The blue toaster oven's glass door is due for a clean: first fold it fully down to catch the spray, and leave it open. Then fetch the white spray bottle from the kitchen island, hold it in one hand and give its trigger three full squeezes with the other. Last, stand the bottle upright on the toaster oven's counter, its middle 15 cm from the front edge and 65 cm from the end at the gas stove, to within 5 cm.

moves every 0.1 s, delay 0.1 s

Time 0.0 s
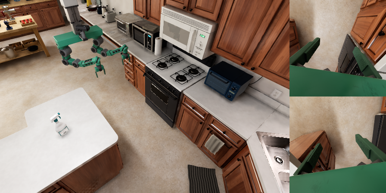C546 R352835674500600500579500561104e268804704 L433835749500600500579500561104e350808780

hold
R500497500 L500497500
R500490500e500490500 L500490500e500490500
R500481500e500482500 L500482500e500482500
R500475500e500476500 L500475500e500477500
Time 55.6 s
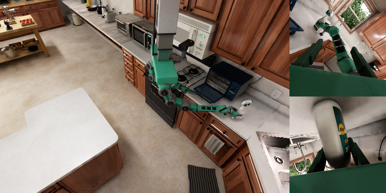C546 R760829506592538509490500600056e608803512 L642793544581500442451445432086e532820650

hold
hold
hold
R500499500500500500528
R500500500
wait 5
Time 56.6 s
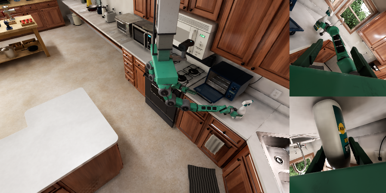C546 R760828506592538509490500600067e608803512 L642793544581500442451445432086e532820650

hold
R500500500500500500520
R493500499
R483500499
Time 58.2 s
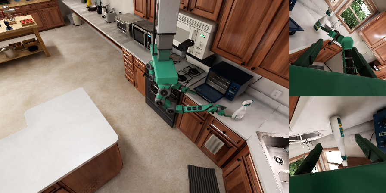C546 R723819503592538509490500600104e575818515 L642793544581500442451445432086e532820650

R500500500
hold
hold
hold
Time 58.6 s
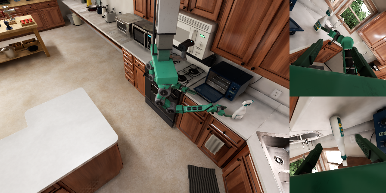C546 R723819503592538509490500600104e575818515 L642793544581500442451445432086e532820650

hold
hold
hold
hold
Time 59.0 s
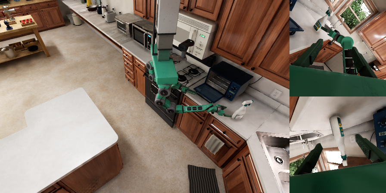C546 R723819503592538509490500600104e575818515 L642793544581500442451445432086e532820650

done
